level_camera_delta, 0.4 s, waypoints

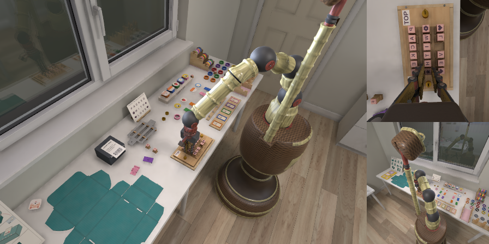R 110 1030 778, 7 99 11, 85 0 -53, 17. Base. Camera 1085, 5 72 69, 100 -7 0

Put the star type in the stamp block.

R500502500500500500515 B500500500
